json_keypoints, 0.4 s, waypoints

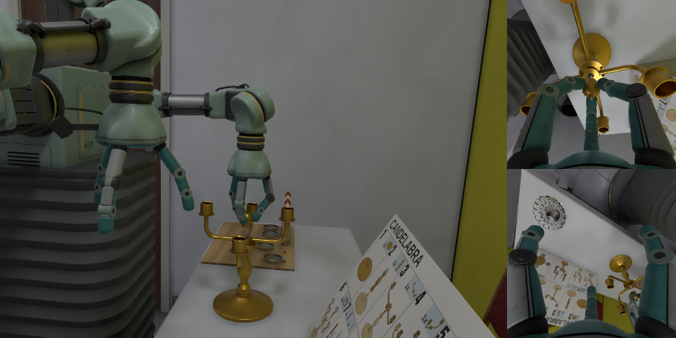R 329 -329 309, 0 0 -100, 0 100 0, 142, tips 0 -82 147, 71 41 147, -71 41 147. L 466 -41 218, -1 0 -100, 96 29 -1, 22, tips 0 18 146, 16 -9 146, -17 -10 146. Base. Camera 551 -845 464, -9 98 -17, 99 10 4
{"right": {"points": [329.2, -329.5, 428.6, 328.8, -410.5, 308.5, 328.9, -248.4, 308.7], "thumb": [0.0, -81.8, 146.7], "index": [70.7, 40.8, 146.7], "middle": [-70.7, 40.8, 146.7]}, "left": {"points": [467.5, -40.1, 337.7, 486.4, -34.4, 217.5, 446.1, -46.8, 217.9], "thumb": [0.0, 18.3, 146.2], "index": [16.3, -9.3, 146.2], "middle": [-17.4, -10.0, 146.1]}, "base": [0.0, 0.0, 0.000]}

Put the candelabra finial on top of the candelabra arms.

{"right": {"points": [329.1, -328.7, 428.8, 328.9, -409.7, 308.8, 329.0, -247.6, 308.8]}, "left": {"points": [467.4, -38.1, 327.7, 479.0, -34.6, 207.5, 453.1, -42.5, 207.9], "thumb": [0.0, 5.6, 140.2], "index": [0.5, -1.0, 138.2], "middle": [-1.6, -1.0, 137.6]}, "base": [0.3, -0.1, 0.000]}
